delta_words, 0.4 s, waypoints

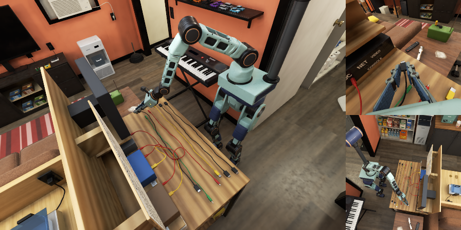R -332 806 789, -76 65 4, 5 -1 100, 19. Base. Camera 889, -8 74 66, 99 11 0

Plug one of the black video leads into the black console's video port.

R left 5 up 5 near 23 tipnear 1 ccw 25 close 18
